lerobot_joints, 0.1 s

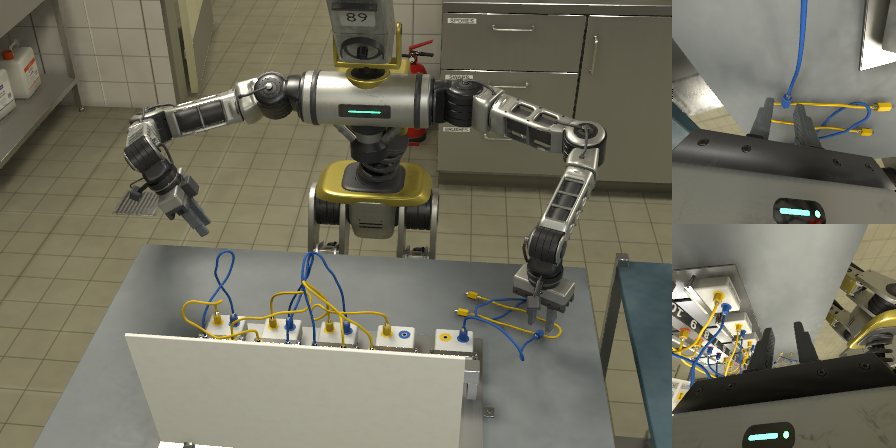R joints 49 73 -34 102 -70 101 109, 379 -320 202, -9 47 -88, -98 -18 1, 28. L joints 87 62 -101 83 -91 82 -8, 455 403 61, -9 5 -99, -49 -87 0, 28. Torso joints 418. Base. Camera 1820 221 1240, -81 -14 -57, -15 99 -4
{"right_j1.pos": 48.8, "right_j2.pos": 72.5, "right_j3.pos": -33.8, "right_j4.pos": 101.7, "right_j5.pos": -69.6, "right_j6.pos": 100.7, "right_j7.pos": 109.1, "right_grip.pos": 26, "left_j1.pos": 87.0, "left_j2.pos": 62.1, "left_j3.pos": -101.3, "left_j4.pos": 83.5, "left_j5.pos": -90.7, "left_j6.pos": 81.6, "left_j7.pos": -7.6, "left_grip.pos": 26, "t1.pos": 417.5, "forward.pos": 0.0, "left.pos": 0.0, "turn_left.pos": 0.0}

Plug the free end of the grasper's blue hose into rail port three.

{"right_j1.pos": 48.8, "right_j2.pos": 72.6, "right_j3.pos": -33.8, "right_j4.pos": 101.7, "right_j5.pos": -69.6, "right_j6.pos": 100.7, "right_j7.pos": 109.1, "right_grip.pos": 26, "left_j1.pos": 87.0, "left_j2.pos": 62.6, "left_j3.pos": -101.5, "left_j4.pos": 84.9, "left_j5.pos": -91.7, "left_j6.pos": 81.0, "left_j7.pos": -5.8, "left_grip.pos": 26, "t1.pos": 417.5, "forward.pos": 0.1, "left.pos": 0.0, "turn_left.pos": 0.0}
